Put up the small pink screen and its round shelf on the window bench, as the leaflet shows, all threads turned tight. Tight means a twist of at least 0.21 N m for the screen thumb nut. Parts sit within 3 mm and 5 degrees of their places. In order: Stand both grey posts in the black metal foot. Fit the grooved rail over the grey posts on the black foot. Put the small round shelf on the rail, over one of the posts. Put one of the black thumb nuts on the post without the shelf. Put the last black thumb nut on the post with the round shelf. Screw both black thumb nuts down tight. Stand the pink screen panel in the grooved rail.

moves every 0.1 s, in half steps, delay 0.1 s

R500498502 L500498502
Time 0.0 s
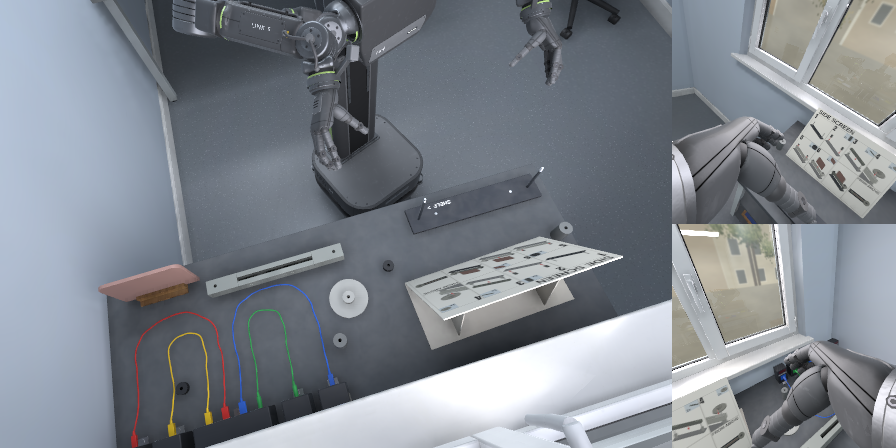C568 R497668358560566454444494418081t513490603i518589604m503590605r489590602l476588586e418649432 L603689418457553427410479538081t513510603i518411604m503411605r489410602l476412586e640677521

R500504502 L500504502
R500516502e500516498 L500516502e500518500
R499534504e500534500 L500534502e500536500
R499554504e500552500 L500552502e500552500
R500568502e498562498 L500566502e500562500
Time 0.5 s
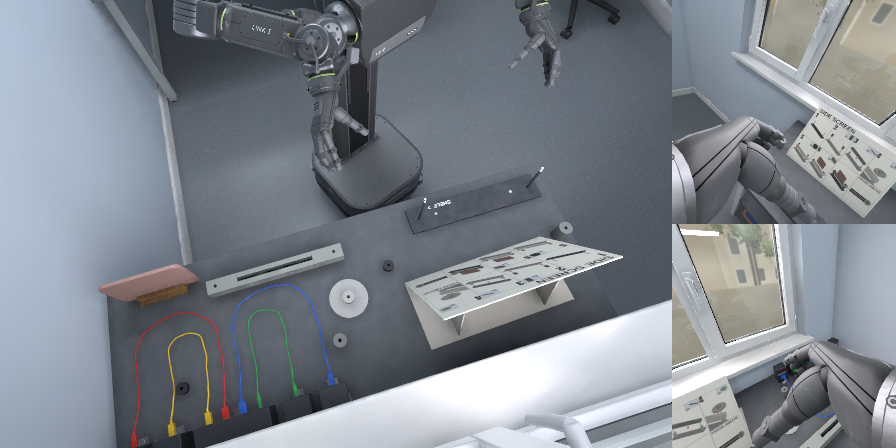C568 R497670358560566454444494418081t513490603i518589604m503590605r489590602l476588586e418651432 L603691418457553427410479538081t513510603i518411604m503411605r489410602l476412586e640679521

R500568502e498564498 L500568502e500564500
R500564502e500562498 L499564504e500564500
R500558502e500560500 L499560504e500562500
R499558504e500560500 L499560504e500562500
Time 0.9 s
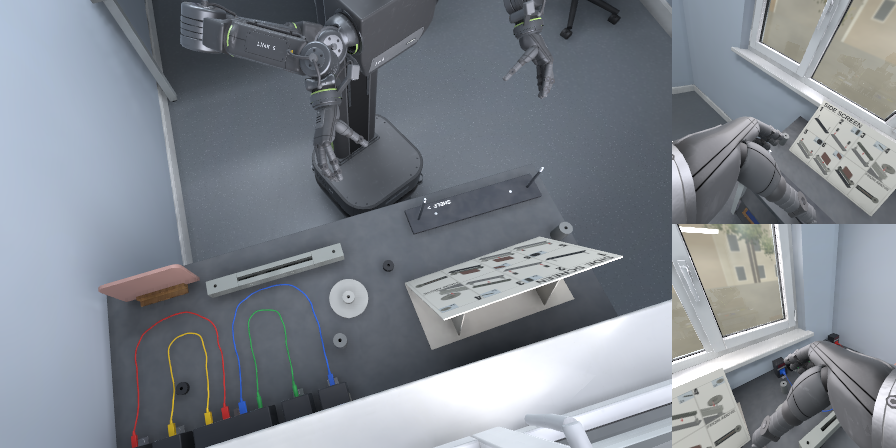C568 R497681358560566455444494418081t513490603i518589604m503590605r489590602l476588586e417660432 L603702418457553427410479538081t513510603i518411604m503411605r489410602l476412586e640689521

R499552504e500558500 L500554502e500558500
R498540502e502550500 L500540502e498548498
hold
hold
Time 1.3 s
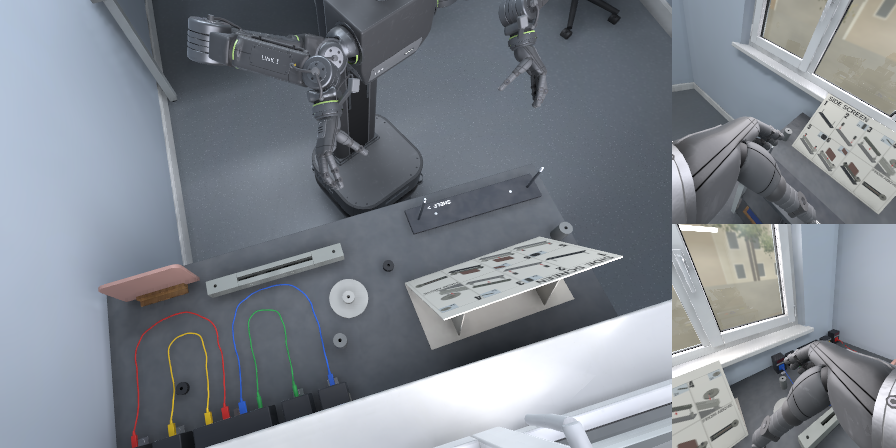C568 R497689358560566454444494418081t513490603i518589604m503590605r489590602l476588586e417669432 L603710418457553427410479538081t513510603i518411604m503411605r489410602l476412586e640698521

hold
hold
hold
B506496501
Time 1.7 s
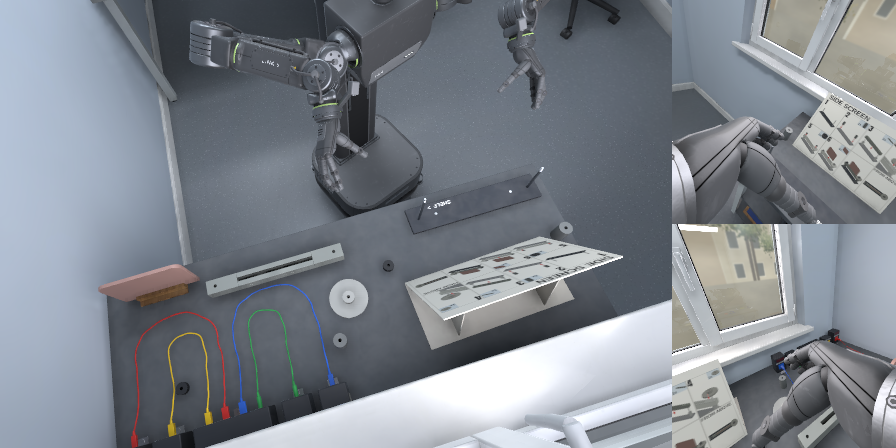C568 R497691358559566454444494418081t513490603i518589604m503590605r489590602l476588586e417671432 L603711418457553427410479538081t513510603i518411604m503411605r489410602l476412586e640699521

B517488504
B528481506
B530479507
B523484505
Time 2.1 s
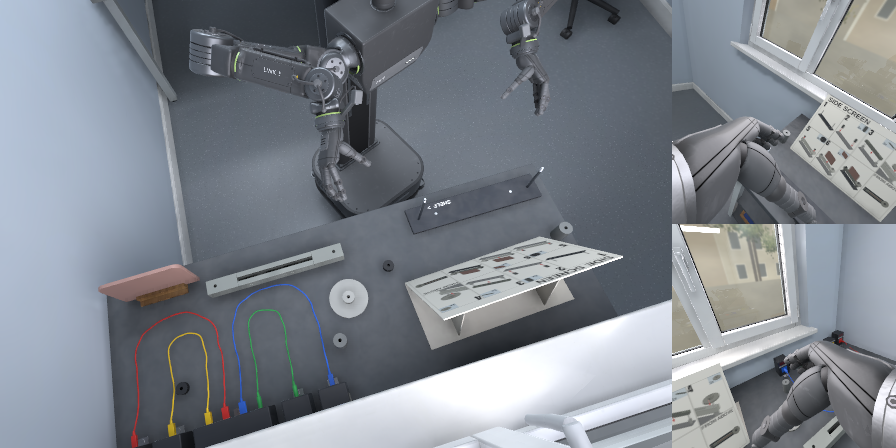C568 R499690348560566455445494417081t513490603i518589604m503590605r489590602l476588586e419671423 L605711410458553426409479537081t513510603i518411604m503411605r489410602l476412586e641699515

hold
hold
hold
hold
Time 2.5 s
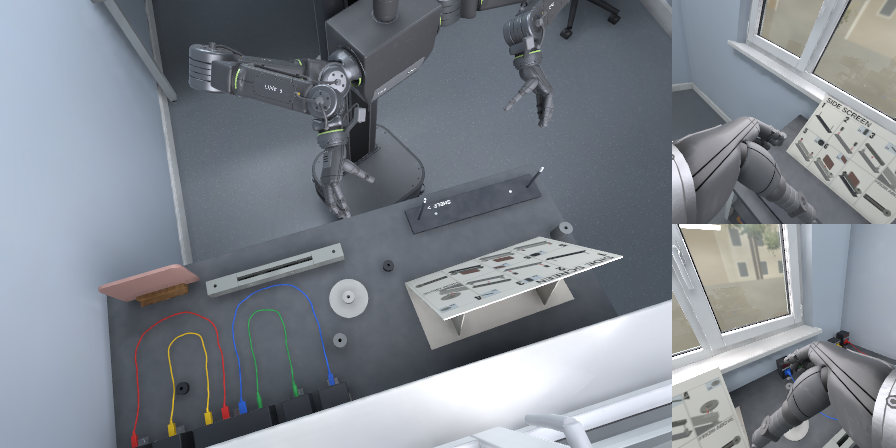C568 R500690343560566455445494417081t513490603i518589604m503590605r489590602l476588586e419671416 L605711406459553426409479536081t513510603i518411604m503411605r489410602l476412586e641699509

R502506490
hold
hold
hold
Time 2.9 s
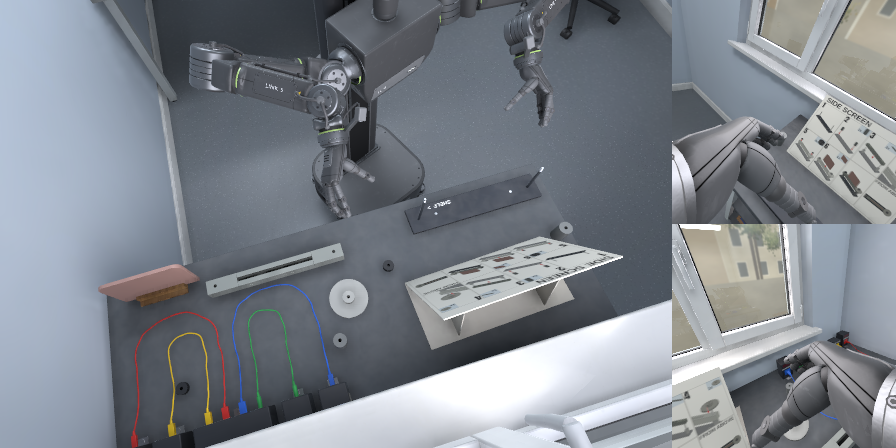C568 R500691342560566456445494417081t513490603i518589604m503590605r489590602l476588586e420671416 L606712405458553426409479536081t513510603i518411604m503411605r489410602l476412586e641699509

L499498506
hold
hold
hold
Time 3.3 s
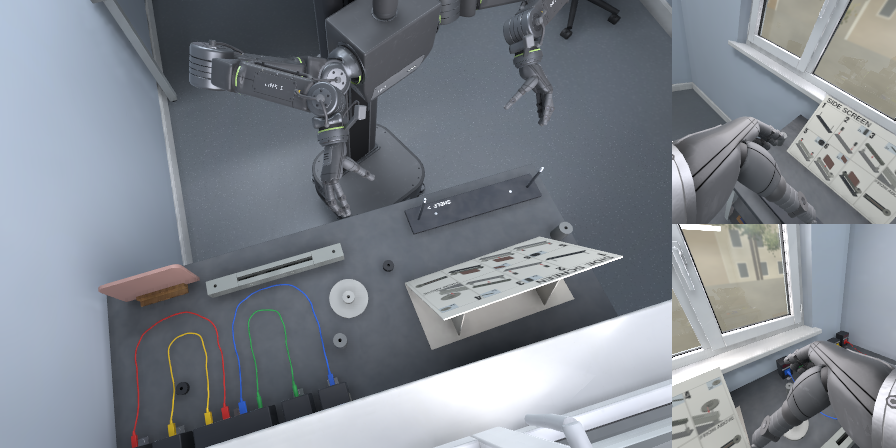C568 R500691343560566456445494417081t513490603i518589604m503590605r489590602l476588586e420671416 L605711405459553426409479536081t513510603i518411604m503411605r489410602l476412586e641699509

Li499500500m500508500r500503501
L499498504i497500500m500529494r500520500l501510505
Li496500500m501546476r501549484l504536503
Li496500500m502541464r502550462l506553484
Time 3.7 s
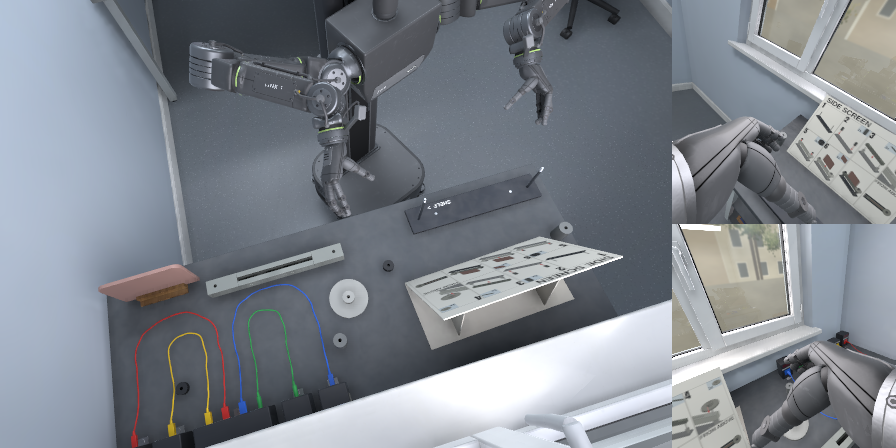C568 R500691343560566456445494417081t513490603i518589604m503590605r489590602l476588586e420671416 L605711405459553426409479536077t513510603i516411604m503431602r489424603l477418589e641699509

Lm502522468r502532458l505542462
Ll502518463
Lm500502494
Lm500501495l500500495
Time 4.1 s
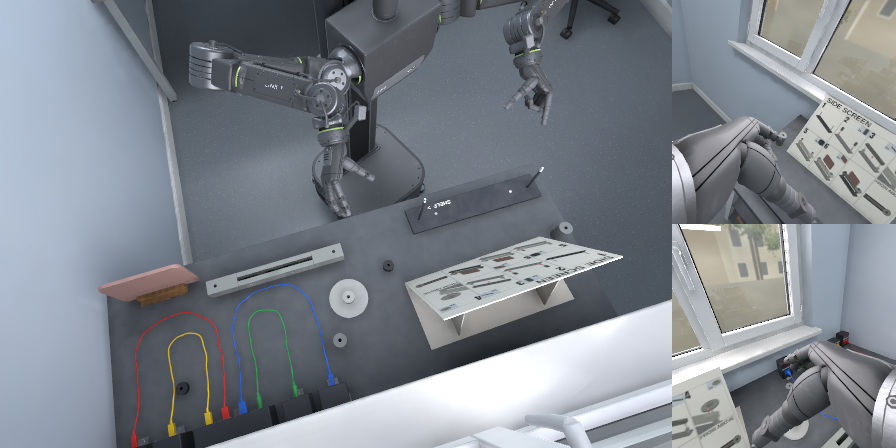C568 R500691343560566456445494417081t513490603i518589604m503590605r489590602l476588586e420671416 L605711405459553426409479536061t513511603i513411604m505463567r491467560l482468554e641699509

Lr500499496l500499497
Ri499500500m500492500r500497501 Ll500500499
Ri497500500m500471494r500480500l501490505 Ll500500499
Ri496500500m501454476r501451484l504464503 Lr500500499
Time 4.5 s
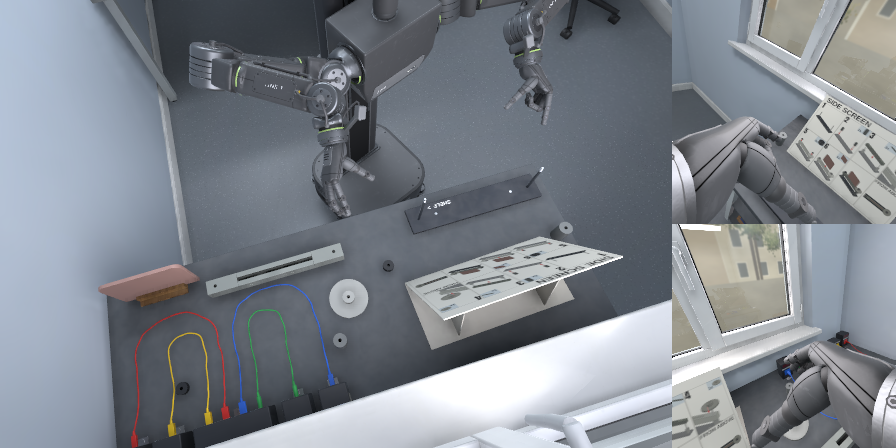C568 R500691343560566456445494417081t513490603i517589604m503584605r489588603l476588586e420671416 L605711405459553426409479536061t513511603i513411604m505464562r492466556l482467551e641699509

Ri496500500m502459464r502450462l506447484 Ll500500499
Rm502477468r502468457l505458462
Rr501491472l502482463
hold
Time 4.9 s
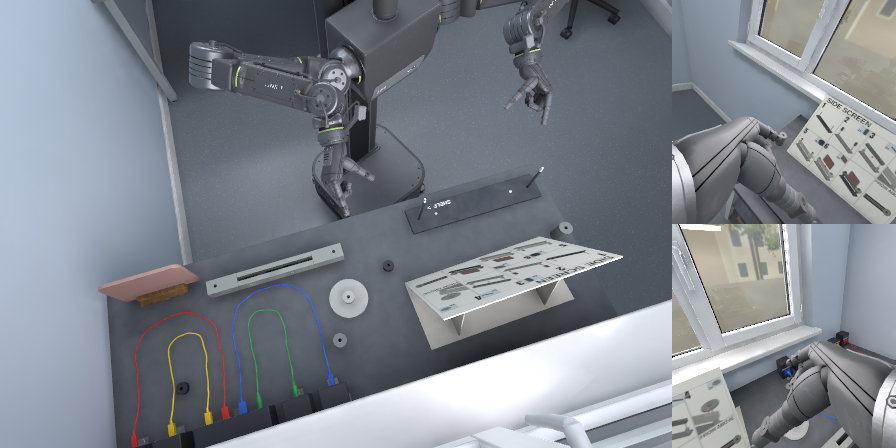C568 R500691343560566456445494417061t513490603i513589604m505537569r491533563l482532563e420671416 L605711405459553426409479536061t513511603i513411604m505464562r492466555l482468550e641699509

Rm500500495l500500495
R496506497t500503501i500492501r500501497l500501497 L505504497t500496501i500508501
R488530479500502498500t500505501i500491501 L523524480498504498500t500495501i500509501
R480558457500504498500t500504501i500493501 L543546462499508494500i500507501
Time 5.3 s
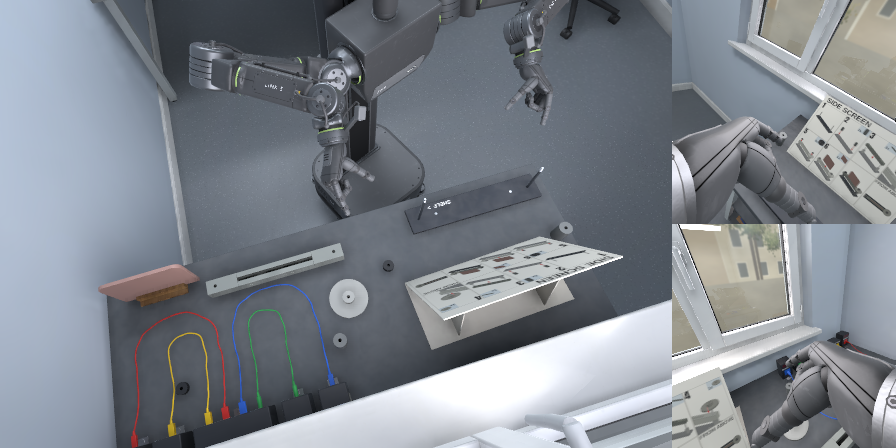C568 R500691342560566456445494417057t513491604i513584605m505537563r491534557l482533551e419671416 L606712405458553426409479536056t513508604i513416605m505464562r492466555l482468550e641699509

R473584435498506498500t500505500r500500499 L563568444498510491500t500494501
R467600424499508496500t500505501i500495501 L573582433498512489500t500490501i500509501m500500499r500500499
R464608417499508496500t500501500i500499500 L580590429498512489500t500497500i500501500m501500500r501500500
R462610417501508496500t500503500i500498500 L582592429496512489500t500495501i500505501r500500499e503536468
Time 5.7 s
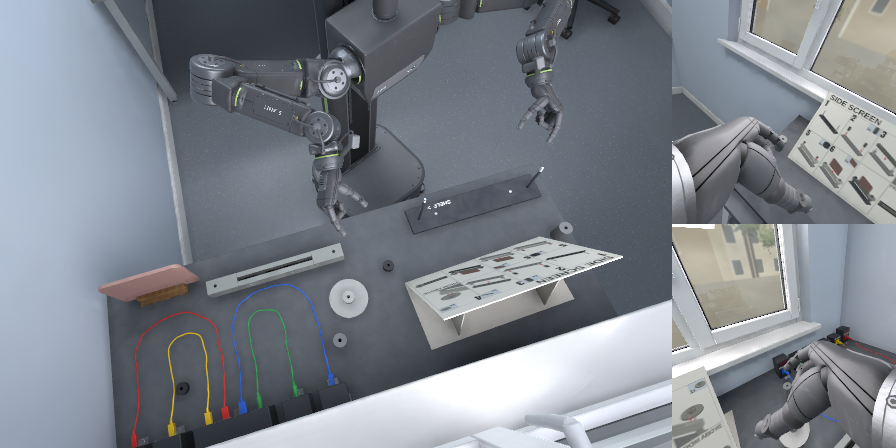C568 R496704332560565454443495418047t513497605i513578606m505537562r491534556l482533550e418676411 L615722396456554428411483541043t513500605i513424606m505464562r492466555l482468550e641704507

R460612416501508496500t500511501i500491501m500500498r500500498l501500499 L584592430496512489500t500502499i500496499m500500501r500500501
R460614416500508498500t500502500i500502500m501500500r501500500l501500500 L584592428497512487500
R460614416498508498500r500500501 L584592428497514487500i500496499
R461614414498508498500m500500501r500500501 L583594425499514487500i500498500
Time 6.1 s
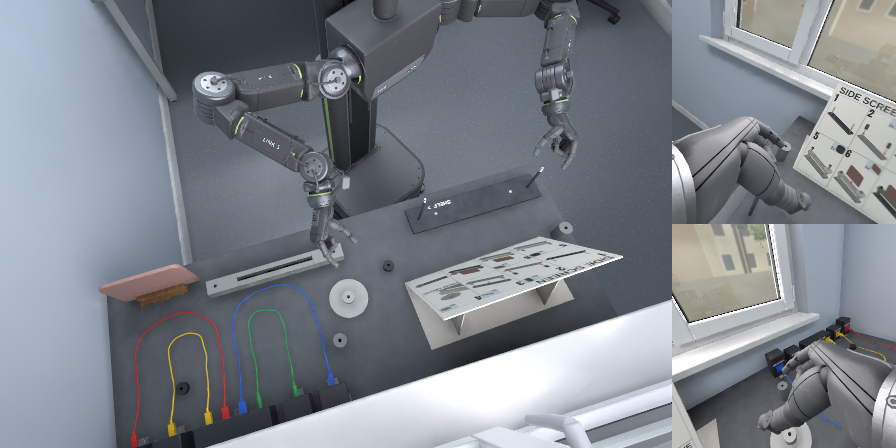C568 R490721319560564452440497420041t513502605i513575606m505537562r492534555l482533549e418684404 L628736385454556431413489548045t513500604i513422605m505464563r492466556l482468550e642710502

R461614414499510496500 L585594426499512487500e491524427
R463614415499510496500 L585592426498512489500
R461614414499510496500 L583592427496512489500
R461614414500508498500 L582586429496512489500
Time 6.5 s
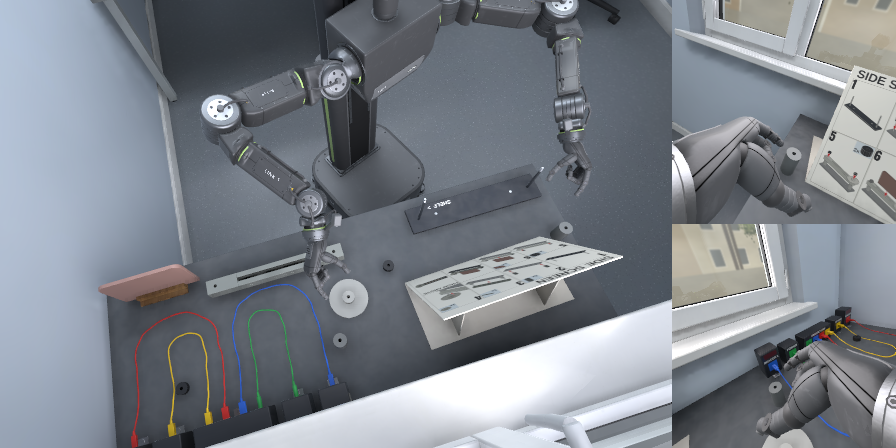C568 R485739305560562449436498423046t513499605i513579606m505537562r492534556l483533550e420694396 L641751373452558435417493555047t513501604i513420605m505464563r492466556l482468550e641714491

R460614416501508496500 L577574436497508487500
R462610419501508496500 L564556446496506489500
R466598428498508498500 L544536466
R473580441498508498500
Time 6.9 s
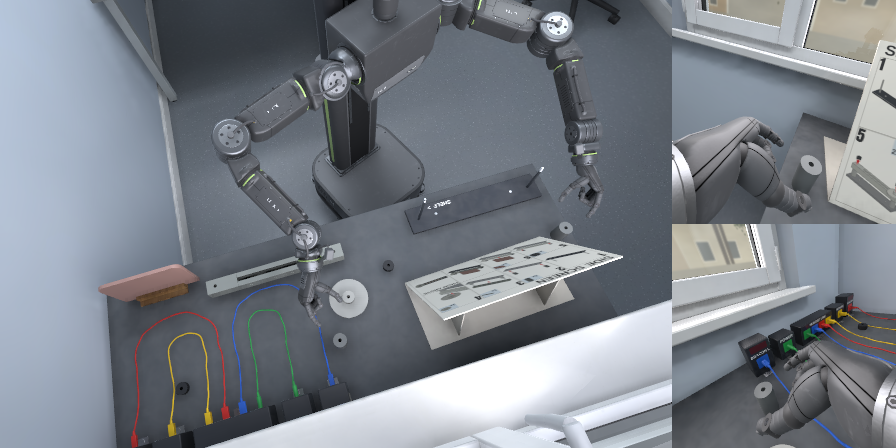C568 R479756291559561448434500425046t513499605i513580606m505537562r492534556l483533550e423705389 L651763363452561437420499560047t513501604i513420605m505464563r492466556l482468550e637719478

R481550463
hold
hold
hold
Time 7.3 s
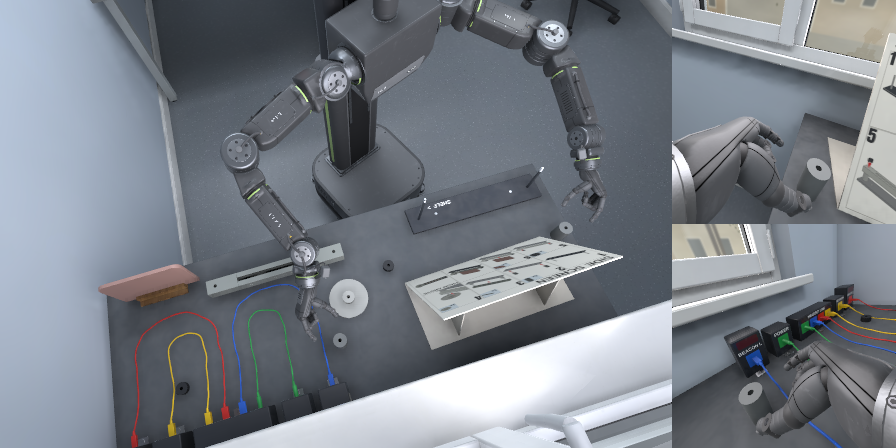C568 R476765285558561446432500427046t513499605i513580606m505537562r492534556l483533550e427714385 L653765362452561436420500560047t513501604i513420605m505464563r492466556l482468550e635723475

L500498502
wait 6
R501496504 L499496506
R501494504
hold
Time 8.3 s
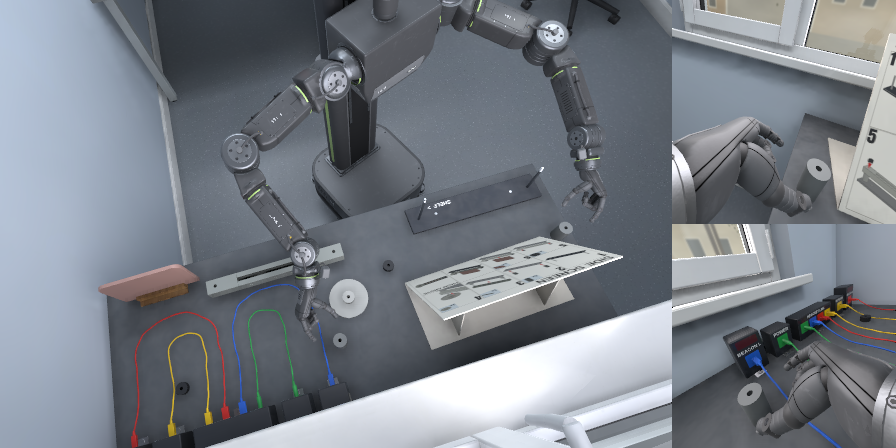C568 R476765285558561445431500427046t513499605i513580606m505537562r492534556l483533550e427714385 L653765362452560436420500560047t513501604i513420605m505464563r492466556l482468550e635723474

hold
hold
R511508494 L488510489498500500500t500497500i500502500
R526520483t500504500i500496500 L476520477t500493500i500505500
R538532473 L465532462i500505500
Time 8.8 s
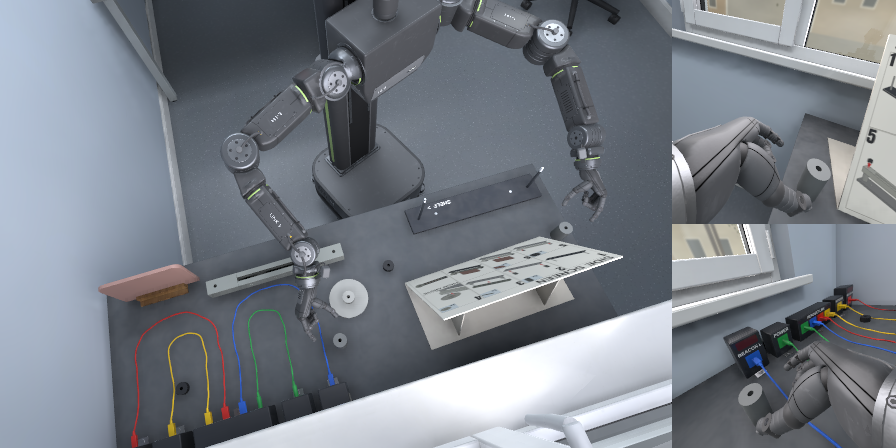C568 R476765285558561445431500427046t513499605i513580606m505537562r492534556l483533550e427714385 L653765362452560436420500560046t513501604i513421605m505464563r492466556l482468550e635723474

R544538466i500496500 L462538455t500494500i500505500
R541536468t500504500i500496500 L463536460t500495500i500505500
R534530474i500496500 L470530467t500496500i500505500
R524520483t500503500i500496500 L478520479t500496500i500505500
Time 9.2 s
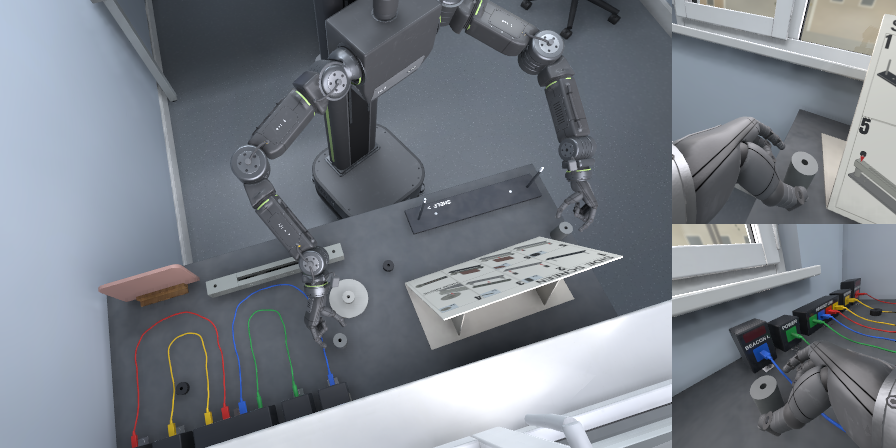C568 R482770280558561446431500427040t513503605i513575606m505537562r492534556l483533550e433723381 L648770355452560436420500560035t513493604i513427605m505464563r492466556l482468550e631726468

R516510491t500503500i500496500 L486512487t500496500i500505500
Rt500503500i500496500 Lt500496500i500505500
Rt500503500i500496500 Lt500496500i500505500
Rt500503500i500496500 Lt500496500i500505500
